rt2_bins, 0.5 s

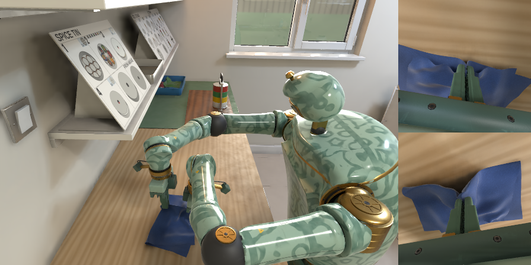R 606 26 65, -7 1 -100, -12 -99 0, 3. L 506 43 25, 8 -2 -100, 14 99 -1, 2. Base. Camera 480 656 676, 3 -88 -47, -100 -4 2

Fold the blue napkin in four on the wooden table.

0 125 132 141 130 128 130 251 117 130 159 126 124 130 255 128 128 128
